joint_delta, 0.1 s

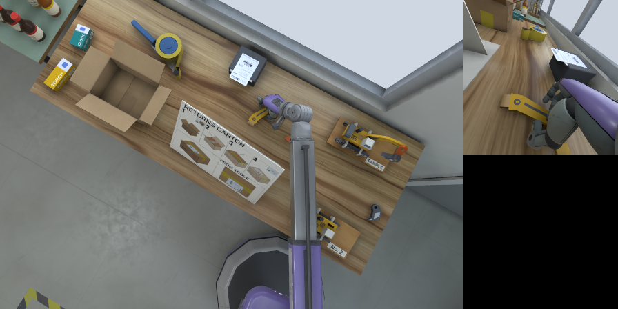R joints -23 87 316 32 -66 -36, 787 433 9, -24 12 -96, 56 83 -4, 20, tips 16 21 105, 17 75 105, 6 36 87, -8 31 79, -18 32 70. Torso joints 525. Base. Camera 434 436 1416, 10 4 -99, 39 -92 1

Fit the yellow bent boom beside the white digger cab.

R500496499501507496501t500500500i500500500m500500500r500500500l500500500
